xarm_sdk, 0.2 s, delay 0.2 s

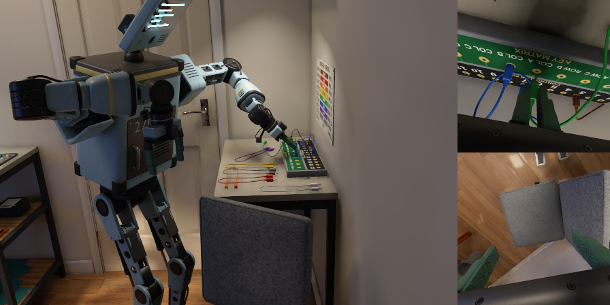R 377 -264 247, 0 0 -100, 1 100 0, 110. L 427 518 71, 62 34 -71, -48 88 1, 11. Base. Camera 1125 -1091 637, -51 80 -32, 85 52 -6
right.set_servo_cartesian([376.9, -264.1, 247.0, 179.9, 0.1, 179.5])
right.set_gripper_position(850)
left.set_servo_cartesian([426.6, 518.0, 71.3, 179.6, 44.9, -151.7])
left.set_gripper_position(83)
base.move(0.0, 0.0, 0.0)

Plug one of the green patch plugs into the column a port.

right.set_servo_cartesian([376.9, -264.0, 246.8, 179.9, 0.1, 179.5])
left.set_servo_cartesian([427.2, 517.8, 60.3, 179.6, 45.0, -151.7])
left.set_gripper_position(0)
